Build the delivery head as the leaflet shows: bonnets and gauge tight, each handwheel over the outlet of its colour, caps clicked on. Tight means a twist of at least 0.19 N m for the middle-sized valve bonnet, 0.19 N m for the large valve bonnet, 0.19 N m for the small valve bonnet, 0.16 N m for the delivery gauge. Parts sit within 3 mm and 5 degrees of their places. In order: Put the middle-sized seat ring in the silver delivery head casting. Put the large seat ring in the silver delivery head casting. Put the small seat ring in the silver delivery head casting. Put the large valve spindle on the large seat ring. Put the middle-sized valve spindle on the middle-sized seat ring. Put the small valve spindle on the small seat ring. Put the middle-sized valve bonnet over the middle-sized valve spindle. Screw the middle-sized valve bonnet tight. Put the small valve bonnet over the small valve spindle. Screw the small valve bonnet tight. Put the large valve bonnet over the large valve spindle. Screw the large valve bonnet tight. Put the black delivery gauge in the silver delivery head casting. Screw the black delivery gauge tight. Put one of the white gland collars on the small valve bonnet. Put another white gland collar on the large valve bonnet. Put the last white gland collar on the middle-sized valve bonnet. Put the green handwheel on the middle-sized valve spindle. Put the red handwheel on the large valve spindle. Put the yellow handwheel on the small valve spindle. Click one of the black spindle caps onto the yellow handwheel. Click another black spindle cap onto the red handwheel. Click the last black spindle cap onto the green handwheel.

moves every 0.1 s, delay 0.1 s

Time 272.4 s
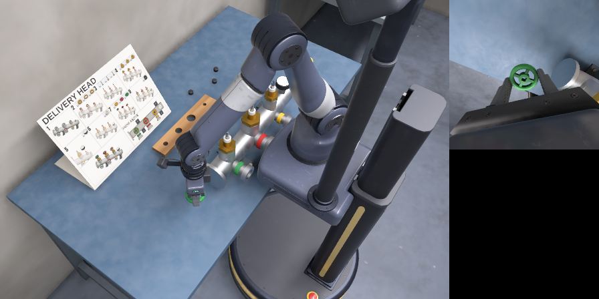C554 R482767403499600499487501599056e530645425

R521471541501502499500
R521471541500502500500
R522471541500502500500
R522472541501502500500
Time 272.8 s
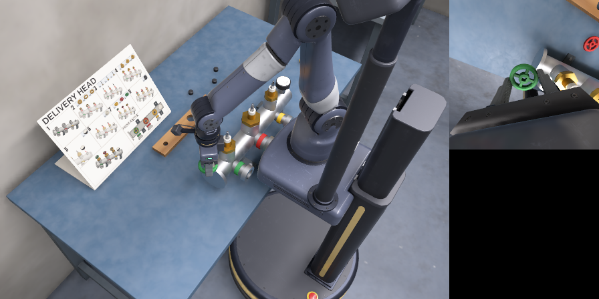C554 R491754421500600499490501599056e546636437

R521474542
R520478540501501499500
R519482537
R516491530501501499500
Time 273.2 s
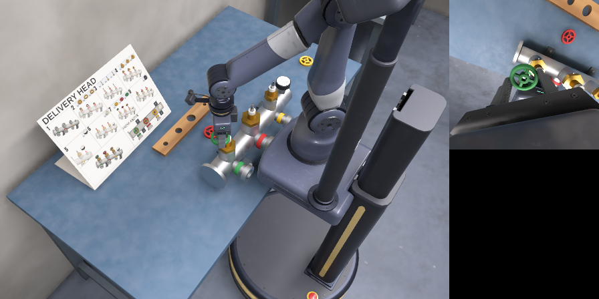C554 R500744438500600499492501600056e563632445

R512501523
R506508513
R502511505500500500500
R501507501
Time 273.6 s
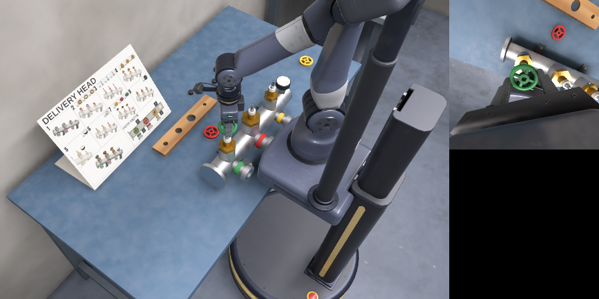C554 R504745446501600500493500600056e569631446

R500502501
hold
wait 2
R501501500
R501503499
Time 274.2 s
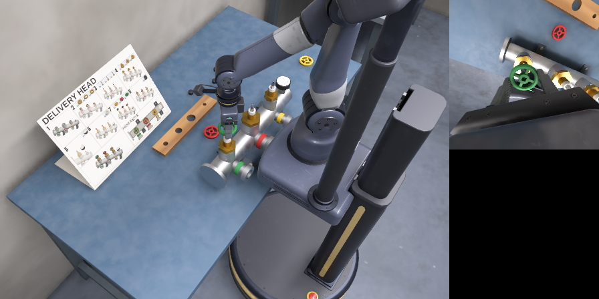C554 R504746446501600500493500600056e567631446

R501505499
R501505500
R501505500
R501505500
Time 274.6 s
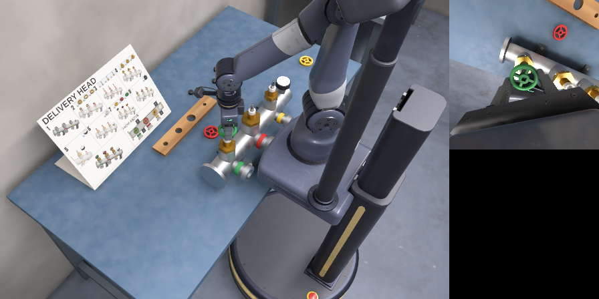C554 R504748446500600500493500600056e566631446

R501504501
R501504501
R501504500
R500505500
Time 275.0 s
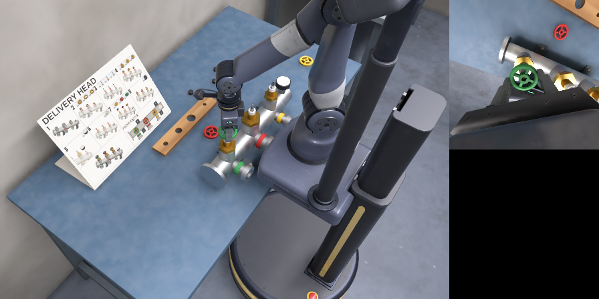C554 R505750446501600500493500600056e564632446

R500505501
R501505501
R501504500
R501504500
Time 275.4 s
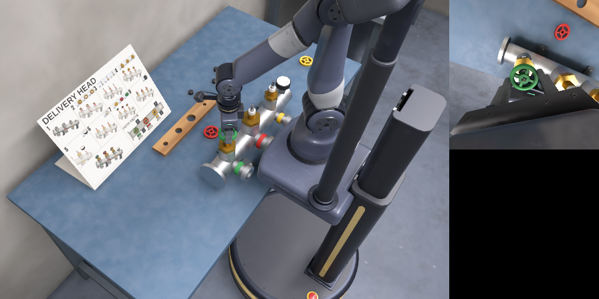C554 R504753446501600500493500600056e562632446

R501505501
R501505501
R501500501
hold
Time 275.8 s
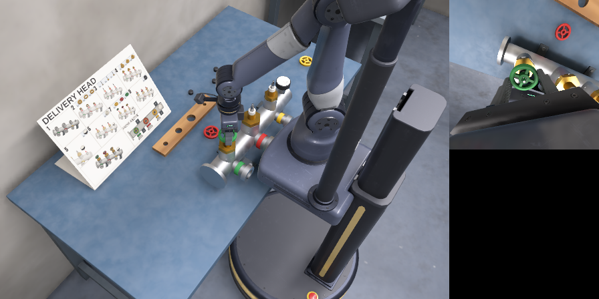C554 R504754446500600500493500600056e560632446

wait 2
R500500500
hold
R500500500500500500514
hold
R501500501
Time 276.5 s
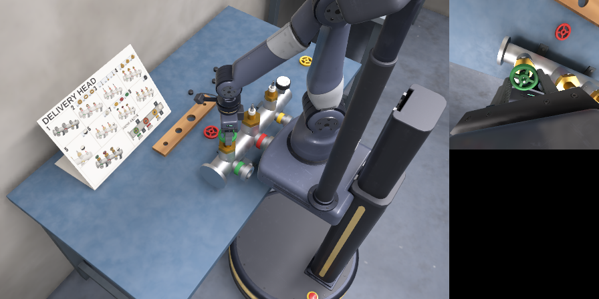C554 R504754446501600500493500600056e560632446

hold
R501498501
R500489500
R500478501500501501508
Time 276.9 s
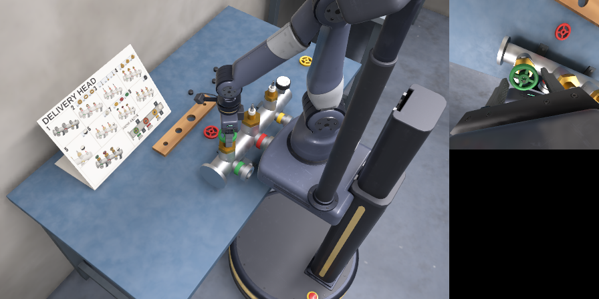C554 R505754446501600500493500600070e560632446

R496474513500504501500
R491478529500507500500
R488489541500510499500
R486501546500512500500
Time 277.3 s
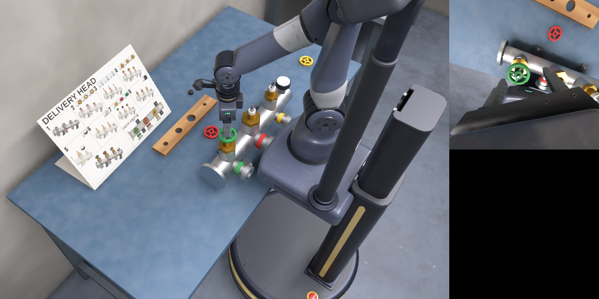C554 R502744452500600500499500600078e567631447

R485509548500513500500
R486515546500514500500
R487523542501514500500
R489532537501515500500
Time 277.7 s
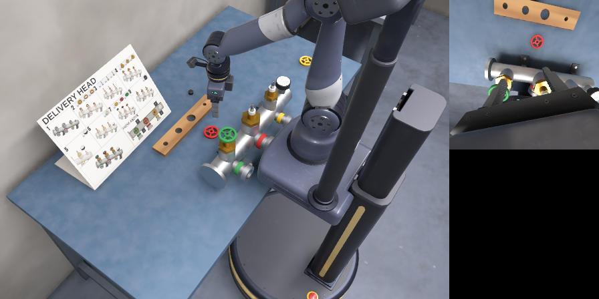C554 R496747472500600499518501598078e556633452

R491540529501515500500
R493544522501514501500
R495548515501514501500
R498549509500514500500
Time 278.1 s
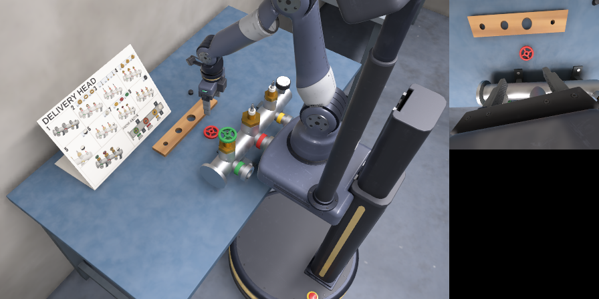C554 R491763485500600499539501592078e540639463

R499548504500512500500
R500542502501509501500
R501536500501506501500
R501528500500504501500
